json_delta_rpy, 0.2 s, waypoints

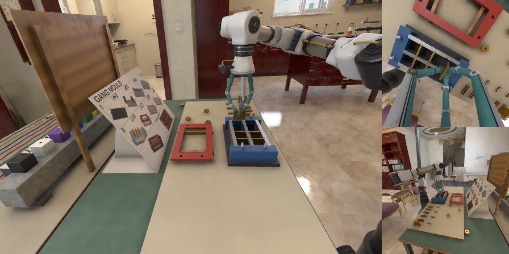R 363 -403 116, 2 3 -100, -22 -98 -4, 1, tips 0 -9 199, 4 4 198, -4 4 199. Base. Camera 605 230 417, -8 -88 -47, -99 12 -6

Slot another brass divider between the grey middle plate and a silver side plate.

{"arm": {"position": {"x": 1.8, "y": 5.3, "z": -9.2}, "rotation": {"roll": 0.3, "pitch": -0.1, "yaw": 0.0}, "grip": 0.07, "thumb": {"thumb_x": 0.0, "thumb_y": 16.3, "thumb_z": -6.3}, "index": {"index_x": -17.6, "index_y": -11.1, "index_z": -8.1}, "middle": {"middle_x": 18.1, "middle_y": -12.8, "middle_z": -9.4}}, "base": {"forward": 0.1, "left": 0.0, "turn_left": 0.0}}
